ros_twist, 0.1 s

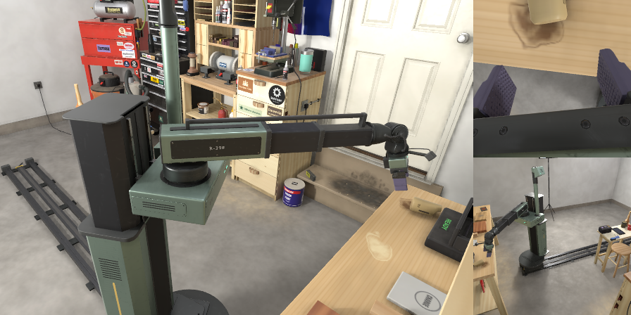R 777 235 1006, 35 -10 -93, -29 -96 0, 94. Base. Camera 362 -824 1597, -16 87 -47, 98 19 3

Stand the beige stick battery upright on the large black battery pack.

twist: {linear: {x: 0.073, y: 0.000, z: -0.030}, angular: {x: 0.08, y: 0.43, z: 0.00}}
gripper: {position: 0.076}
cmd_vel: {linear: {x: 0.000, y: 0.000}, angular: {z: 0.00}}
